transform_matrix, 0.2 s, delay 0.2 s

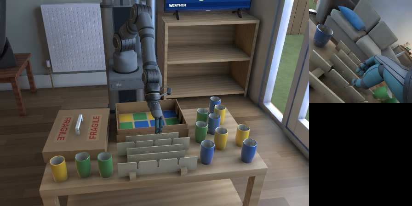R 595 103 579, 7 0 -100, 100 -1 7, 19, tips 13 23 105, 18 54 106, 4 55 105. Base. Camera 1555 -46 1256, -86 12 -49, 14 99 0
matrix: 0.009 0.998 0.067 0.595 1.000 -0.009 0.003 0.103 0.004 0.067 -0.998 0.579; gripper: 0.019; thumb: 0.013 0.023 0.105; index: 0.018 0.054 0.106; middle: 0.004 0.055 0.105
base: 0.000 0.000 0.000

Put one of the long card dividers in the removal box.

matrix: 0.009 0.997 0.075 0.595 1.000 -0.008 -0.002 0.102 -0.002 0.075 -0.997 0.553; gripper: 0.008; thumb: 0.013 0.032 0.103; index: 0.018 0.048 0.104; middle: 0.004 0.051 0.105
